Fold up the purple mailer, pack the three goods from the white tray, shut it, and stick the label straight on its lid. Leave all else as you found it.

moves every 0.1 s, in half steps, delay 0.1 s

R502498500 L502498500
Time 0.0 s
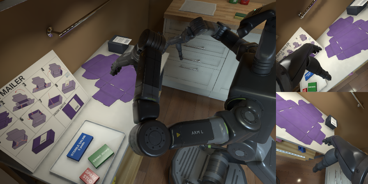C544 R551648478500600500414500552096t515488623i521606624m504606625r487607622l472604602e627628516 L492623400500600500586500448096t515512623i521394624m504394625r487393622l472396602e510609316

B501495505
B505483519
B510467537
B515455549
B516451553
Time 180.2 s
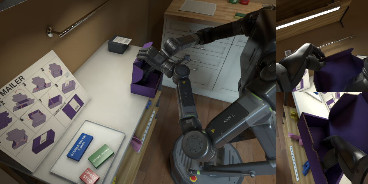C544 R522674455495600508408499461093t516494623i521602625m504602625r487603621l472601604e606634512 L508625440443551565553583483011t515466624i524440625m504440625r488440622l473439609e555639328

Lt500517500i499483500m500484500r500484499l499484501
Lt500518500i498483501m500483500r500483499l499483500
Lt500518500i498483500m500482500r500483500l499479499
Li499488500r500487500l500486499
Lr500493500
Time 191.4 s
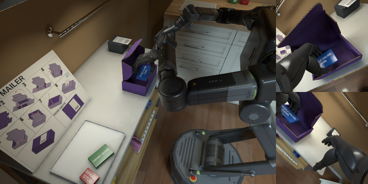C544 R543644500495600500401495509096t515491624i521602625m504603626r487603621l473601604e637612537 L511654448500600500594500466050t516487624i521422625m504422625r488422621l472410609e532609359

L495506509
L488518519
L486532523
L488542521
L492556517
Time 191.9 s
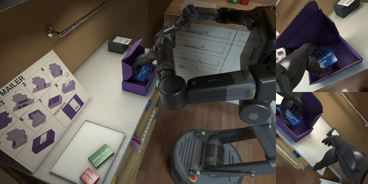C544 R543644501495600500401495509096t515491624i521602625m504603626r487603621l473601604e637612537 L508659452500600500594500466050t516487624i521422625m504422625r488422621l472410609e533612363

L495568513
L499560506
L500546500e507518505
L500526498
L500516498
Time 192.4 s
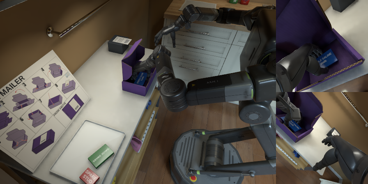C544 R543644500495600500401495509096t515491624i521602625m504603626r487603621l473601604e637612537 L507672454500600500594500466050t516487624i521422625m504422625r488422621l472410609e536617366

L502506498
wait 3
Lt500490499i499505499m500503499r500501500
Lt500496500i500502500m500501500
Lt500501500i500499500m500499500r500499500
Lt500501500m500499500r500499500l500499499
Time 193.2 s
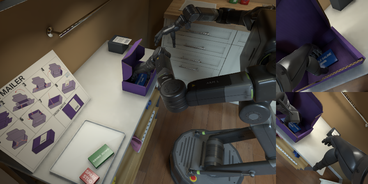C544 R543644500495600500401495509096t515491624i521602625m504603626r487603621l473601604e637612537 L507674454500600500594500466052t516488624i521421625m504421625r487422621l472410609e536618366

Lt500502500i500498500m500498500r500498500l500498499
Lt500502500i500498500m500497500r500497500l500496499
Lt500505500i500494500m500493500r500493500l499493497
Lt500506500i500492500m500492500r500491500l499492497
Lt500504500l500496498
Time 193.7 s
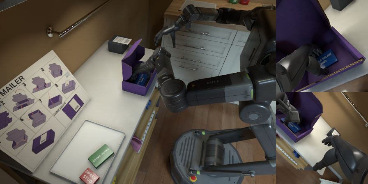C544 R543644500495600500401495509096t515491624i521602625m504603626r487603621l473601604e637612537 L507673454500600500594500466064t516494625i521415625m504414625r487415621l472404607e536618366

Ll501500500
Ll500503501
Ll500503502
Ll500503502
Ll500504502
L500492498l500503501
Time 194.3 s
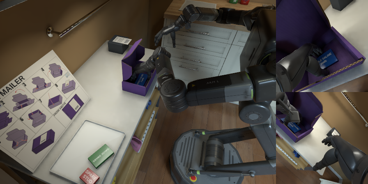C544 R543644500495600500401495509096t515491624i521602625m504603626r487603621l473601604e637612537 L507673454500600500594500466068t516495624i521412625m504412625r487411621l472406607e536618366

L500478498
L502458498
L503424492
L510398479e480452480
L521400446
